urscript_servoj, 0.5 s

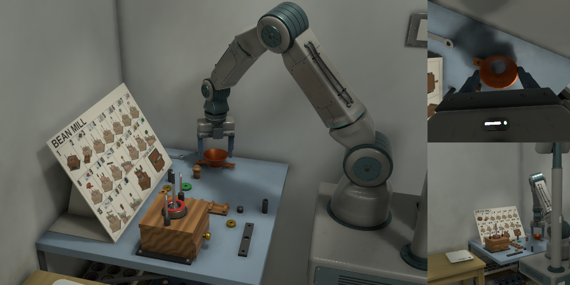R joints 3 33 -27 109 21 43 23, 500 -198 44, 0 0 -100, -91 -42 0, 83. Torso joints 432. Camera 169 1090 767, 23 -86 -46, -97 -26 1
servoj([0.0512, 0.5822, -0.4747, 1.9017, 0.3738, 0.7473, 0.4029])
rq_move(62)
set_torso([0.432])

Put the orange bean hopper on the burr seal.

servoj([-0.0713, 0.3678, -0.4609, 1.8994, 0.1994, 0.9150, 0.3269])
rq_move(85)
